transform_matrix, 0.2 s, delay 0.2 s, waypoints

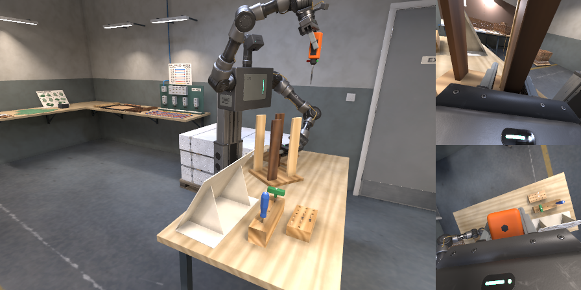R 614 -142 736, 42 12 -90, 27 -96 0, 42. L 311 -7 132, -24 -97 0, -97 24 0, 44. Base. Camera 1227 -1204 636, -74 60 -30, 63 78 1
right matrix: 0.866 0.271 0.419 0.614 0.244 -0.963 0.117 -0.142 0.435 0.001 -0.900 0.736; gripper: 0.042
left matrix: -0.003 -0.972 -0.236 0.311 0.001 0.236 -0.972 -0.007 1.000 -0.003 0.001 0.132; gripper: 0.044
base: 0.000 0.000 0.000

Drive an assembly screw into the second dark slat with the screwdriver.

right matrix: 0.861 0.281 0.423 0.614 0.252 -0.960 0.124 -0.142 0.441 0.000 -0.898 0.737; gripper: 0.032
left matrix: 0.001 -0.971 -0.238 0.312 -0.001 0.238 -0.971 0.000 1.000 0.001 -0.001 0.132
base: 0.001 0.000 -0.001
